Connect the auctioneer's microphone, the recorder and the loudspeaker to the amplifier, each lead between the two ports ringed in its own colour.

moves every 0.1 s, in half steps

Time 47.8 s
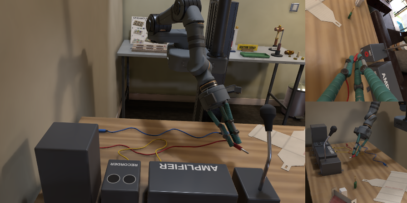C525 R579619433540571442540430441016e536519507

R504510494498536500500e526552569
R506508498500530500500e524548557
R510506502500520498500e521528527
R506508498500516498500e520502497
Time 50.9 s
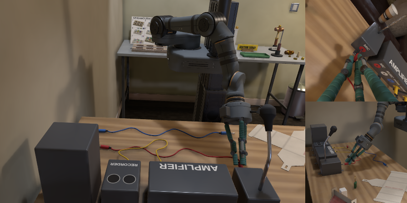C525 R581630419500571430500430429016e559531500

R499500480
R501498476
R499498474
R499494466
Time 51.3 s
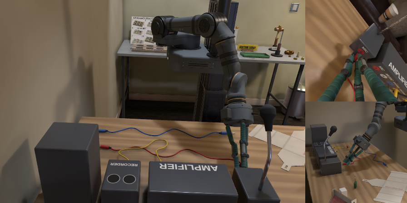C525 R581630416500572431500431428016e560531497

R499492462
R499492460
R498492452
R498492452
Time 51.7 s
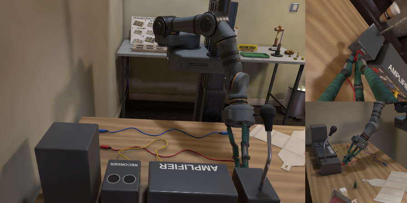C525 R581630413500574433500433426016e560531493

hold
hold
hold
hold
hold
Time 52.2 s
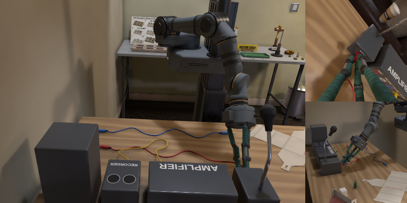C525 R581630412500574433500433426016e560531493

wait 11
R497492472
R499494478
R500496486
R500496494
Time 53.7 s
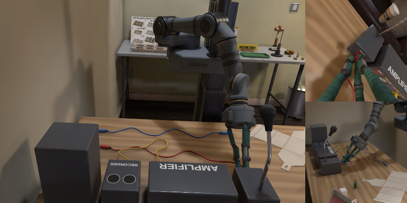C525 R581630412500573432500432427016e560531493

R500498500
R500498502
R500498502498500500510
R500498500498500500508
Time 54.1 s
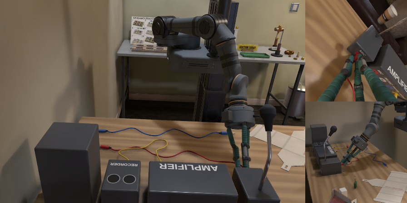C525 R581630412500571430500430429018e560532495

R502500498
hold
hold
hold
hold
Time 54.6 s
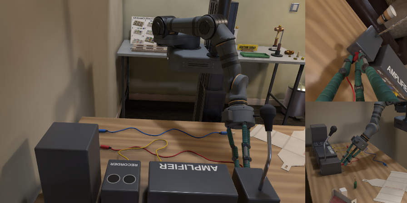C525 R581630412500571429500429429024e560533495

R500488510502500500505
R497476522502502500507
R479464537502508500500
R462458545506516500500
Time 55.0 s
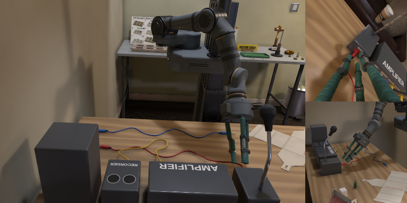C525 R579624418498572430497430428031e559527498

R451464542512524500500
R449476532516532499500
R447486528518534499500
R443488528520534497500
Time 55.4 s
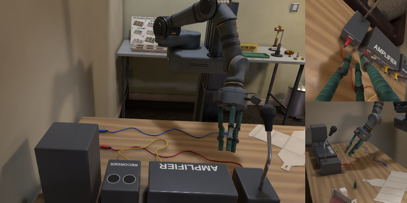C525 R568619425485579441480439424031e559515498

R433490528518534495500
R429492526518534493500
R423494527518534493500
R417496529516534493500
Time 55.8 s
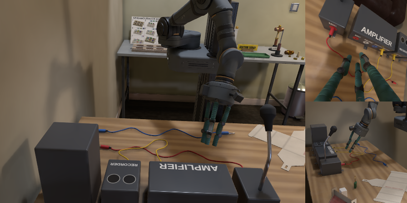C525 R552617431476587456458450424031e554506494

R409498529512536494500
R403498529510536494500
R399502529508536496500
R399504527506538498500
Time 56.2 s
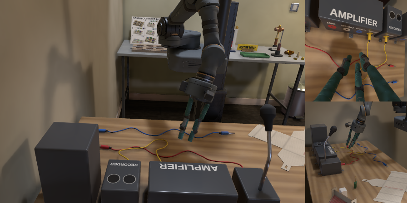C525 R531618437470590469437457435031e544502492

R397506528504538500500
R395508526500538502500e446512500
R399510523498536504500
R403512521496536506500
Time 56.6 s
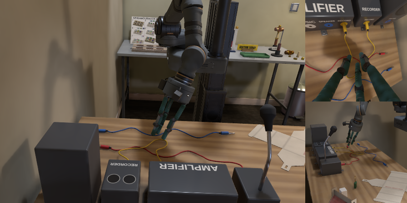C525 R509619443462590478422456455031e533504492

R411514517494534510500
R417514517494534514500
R426514515495534516500
R430514512495534518500
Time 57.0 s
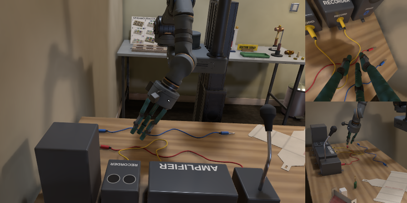C525 R492622447449585486418447478031e527509489

R440516510497532518500
R446516508497532518500
R454518506499532520500
R458518505499532520500
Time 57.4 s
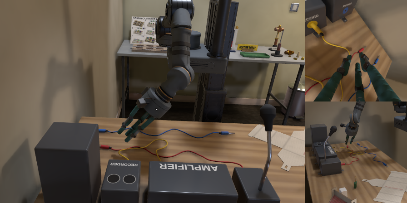C525 R482626448438578497422437496031e526519483

R464520505501530518500
R468522505500526514500
R472524503500518510500
R478522503500510504500
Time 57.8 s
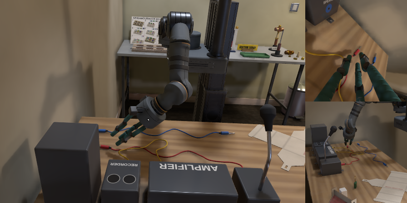C525 R474631449430571511430429511031e526530476

R488514500500504502500
R496504500
hold
hold
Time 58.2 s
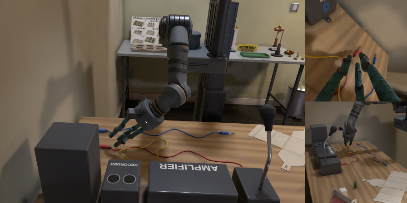C525 R473632449430570512431429512031e525533476

R486508500
R474516501
R466522505500502500500
R468526503
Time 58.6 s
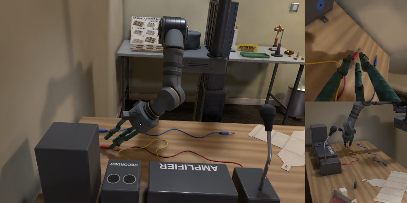C525 R467635450430570513431429512031e522535476

R472524503
R480520503498500500469
R488514502
R496508500
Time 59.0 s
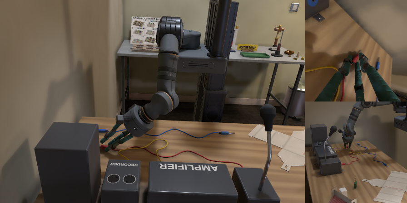C525 R464639451430570512431429513024e518539476

hold
hold
hold
hold
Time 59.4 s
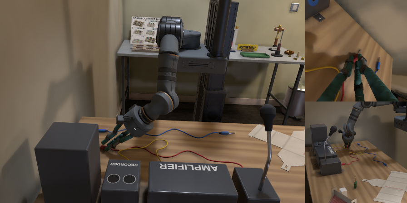C525 R464640450430570512431429513017e518540476

hold
hold
hold
hold
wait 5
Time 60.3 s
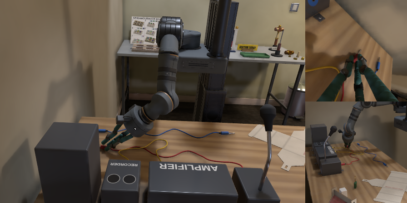C525 R464640450430571512431429513016e518540476

R502484500
R506466500500498498500
R518444495500490496500
R532430491500482492500
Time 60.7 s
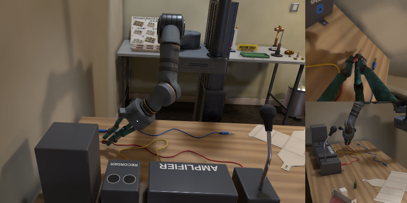C525 R466631450431572508429431509016e519532477

R540432491502474488500e507418538
R542444491501470484500
R544454490501468482500
R550458488503468480500
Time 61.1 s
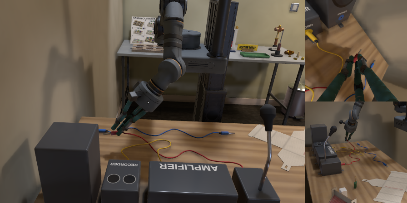C525 R476619447440580493421439492016e520515486

R556460486503468482500
R562462486503468482500
R564466488505468484500
R570470488505468484500
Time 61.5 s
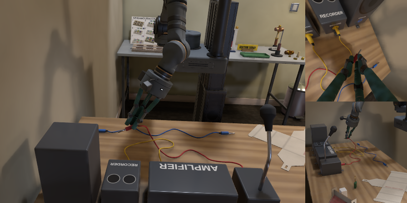C525 R489611445453587483419450471016e522502494

R574474485506466486500
R577478483506464490500
R582484485506464492500
R586488485504464496500
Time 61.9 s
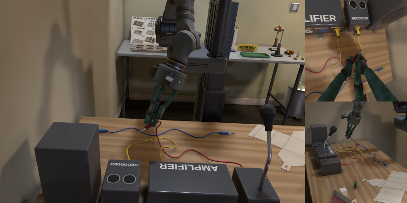C525 R506607442465590476426457448016e527496497

R584494485500464498500
R582502485498464502500
R579508483496464504500
R577512483492464504500
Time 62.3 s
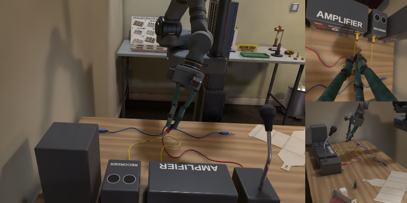C525 R524607438471589465444454431016e535495499

R571516484490464506500
R568520486488466506500
R561524484486468506500e515542528
R557528484484468507500e511552530
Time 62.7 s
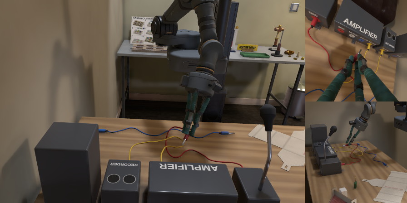C525 R538612434476584451465445424016e541501502

R552530486482466505500
R549530484482466505500
R545532482482468503500
R541536479482468503500
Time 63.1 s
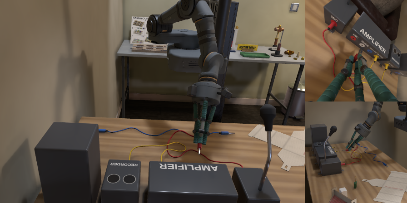C525 R548619430487575436486434426016e542514508

R539548475486470500500
R539556471490474498500
R527548467494486498500
R511532472
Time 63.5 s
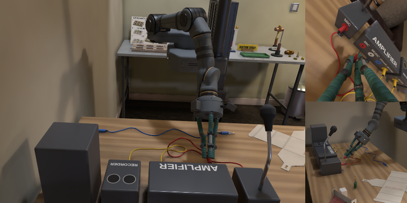C525 R556629424496571430497430429016e542529508

R501514482
hold
hold
hold
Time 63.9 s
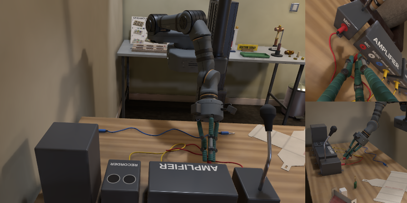C525 R556630423497571430496430429016e542531507

hold
hold
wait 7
R500500500500498500500
hold
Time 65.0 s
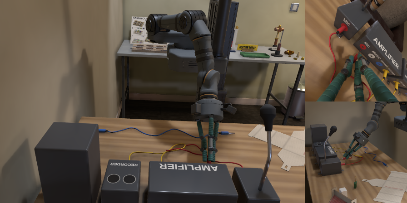C525 R555630423497571430497430429016e542531507

hold
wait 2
R500500498
R502498490
R501498482
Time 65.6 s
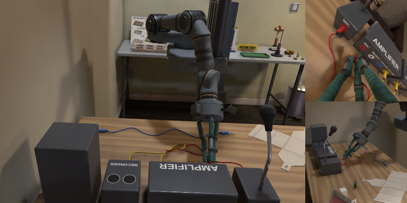C525 R555630422497571430497430429016e542531506

R501498480
R501500482
R501500482
R499500480
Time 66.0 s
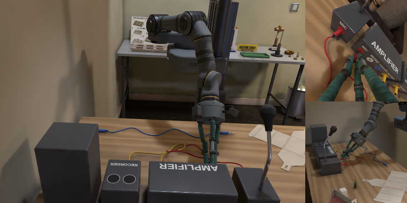C525 R556630417497571430497430429016e542531503

R499498478
R499496474
R499492466
R499492460
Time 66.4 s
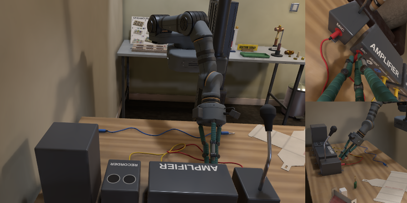C525 R556630415497573431497431427017e542531499

R499490458
R498490452
R498492452
hold
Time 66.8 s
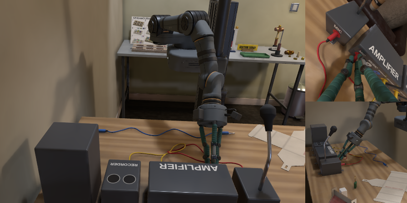C525 R556630412497574433497433426017e543530496

hold
hold
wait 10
R499492478
R500494486
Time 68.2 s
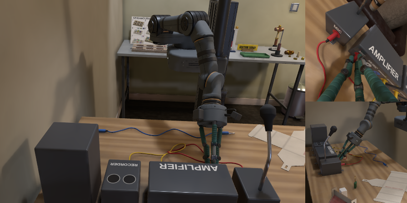C525 R555630412497574432497432427017e543531496

R500496494
R500498500
R500498502
R500498502498500500510
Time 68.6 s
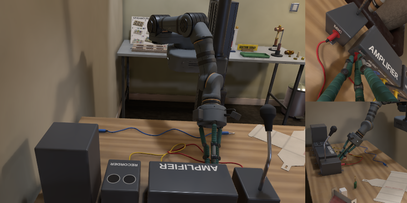C525 R556630412497571430497430429016e542532498

R500498500500500500508
hold
R500500498
hold
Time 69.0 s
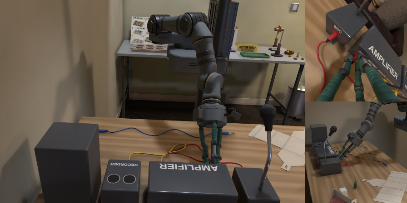C525 R556630412497571430497430429024e542532498

hold
hold
hold
R500490510500500500505
R501476524500498500507
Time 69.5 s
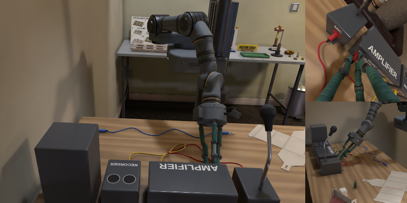C525 R556629413497571430497430429026e542531499

R504460546500492500500
R506454562500484500500
R508462564500474500500
R510474556500466500500
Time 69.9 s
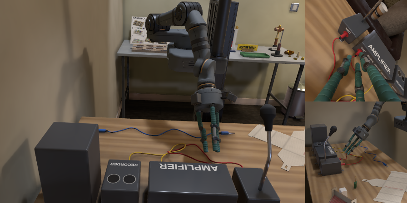C525 R557620425507571430507429430032e538524511

R509488542502470500500
R509492530502478498500e478514549
R507496524500482498500e484516547
R499496522500486502500e489502528
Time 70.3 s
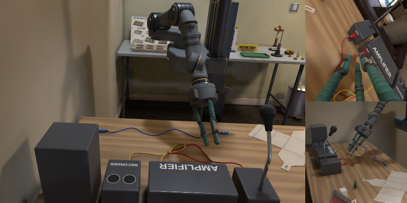C525 R558618432518571432519429432032e533526523

R501494526500484502500e488474500
R511492540500474500500e481444483
R516498559502466500500e477444483
R518496569502462498500e476454489
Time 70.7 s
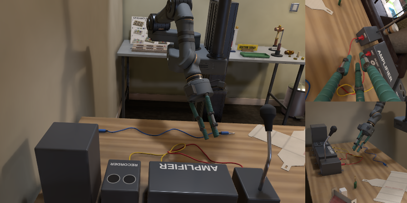C525 R561617442531571436532429437032e529518522

R519496573502460498500
R518498571500460500500
R518508571502460500500
R518508569502460500500
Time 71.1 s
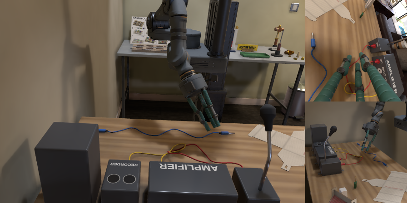C525 R565617458548571448548430448032e525512522

R518510569500460500500
R518512565500460498500
R516516561502460498500
R516518553502460500500
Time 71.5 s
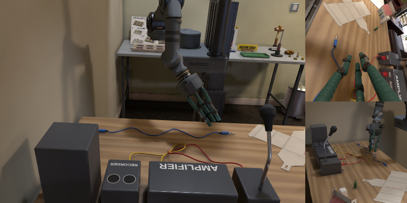C525 R568620472561571464561429464032e521512519

R516520549500462500500
R516520543500462500500e489520478
R515522539500462500500
R513522532500462500500
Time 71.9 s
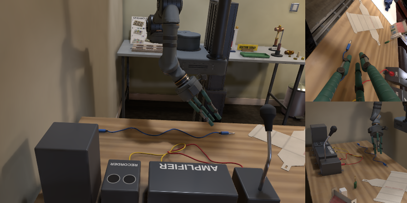C525 R572624481568571482569429482032e519516514

R513522524500462500500
R515526520500464500500
R516528513500468500500
R516526507500478500500
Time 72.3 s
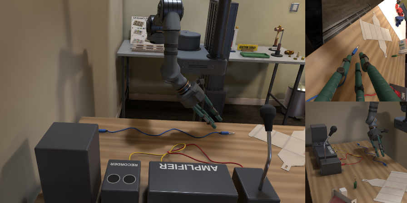C525 R575630485571571500571429500032e519521505

R516524503500488500500
R510514502
hold
hold
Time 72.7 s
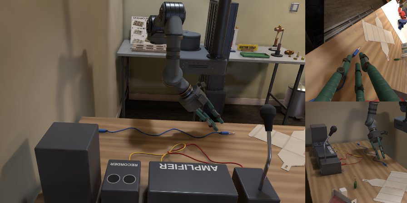C525 R576632485571571502571429503032e521524503

R502502500
R514510502
R524520505500498500500
R532526505
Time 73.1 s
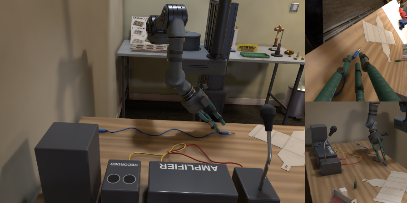C525 R580635485571571503571429503032e523526502

R532530505500498500500
R528528503
R522522501500500500469
R512514502
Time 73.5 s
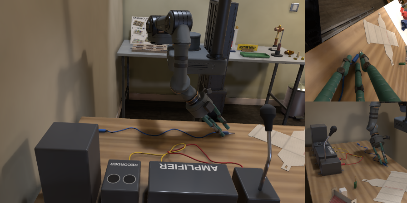C525 R585639486571571503571429503031e528531500

R506510500
R506512500
hold
hold
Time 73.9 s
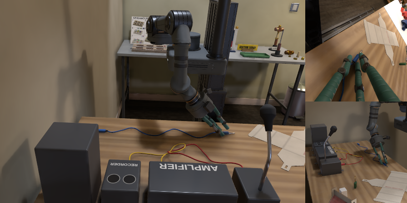C525 R584640486570571504571429503024e528531500

hold
R508506500
hold
hold
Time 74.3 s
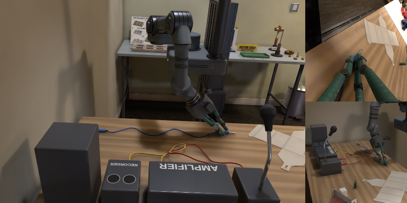C525 R585640486571571503571429503017e529532500

hold
hold
hold
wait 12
R504488498
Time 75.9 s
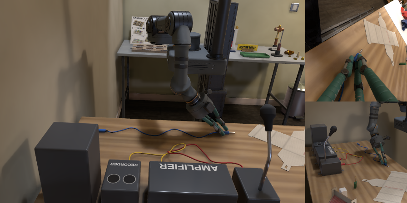C525 R585640486571571503571429503016e529532500

R500468494500502500500
R487442484500512500500
R475428477500522500500
R471428471500530500500e475438541
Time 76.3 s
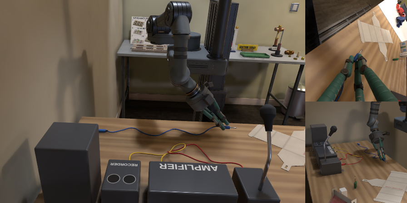C525 R583630483570571497571430497016e526521504

R469438465502534498500e474448545
R465448461502538498500
R461452457500538500500
R454458454500538500500
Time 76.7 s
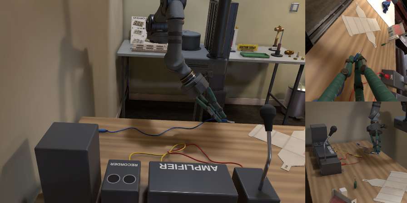C525 R575617475567571478567429478016e521511513

R452462450500538500500
R448468448500538500500
R446472446498538500500
R444480444498540500500
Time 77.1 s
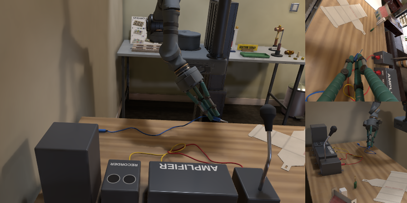C525 R564610464559571460558429460016e518505519

R444486444500540500500
R442494446500538500500
R442500446500538500500
R444508448498538502500
